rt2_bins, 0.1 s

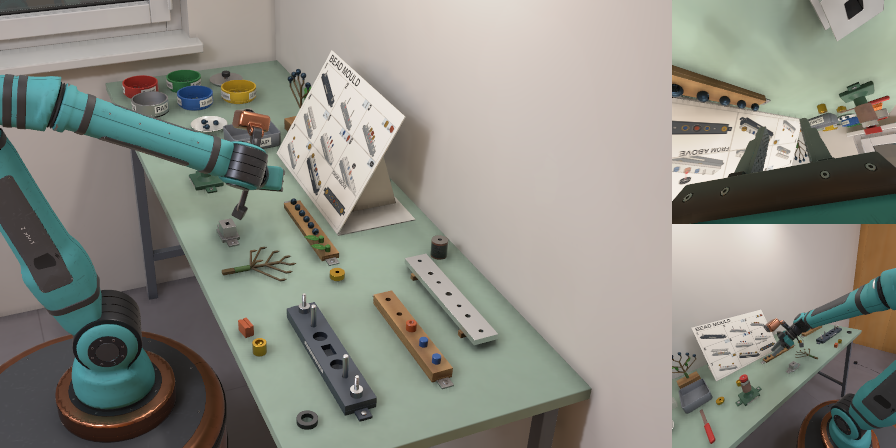R 438 147 87, 32 72 -62, -91 41 0, 44. Camera 130 -1571 1050, 23 82 -52, 97 -26 1

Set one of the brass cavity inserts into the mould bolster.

0 127 149 127 128 128 140 154
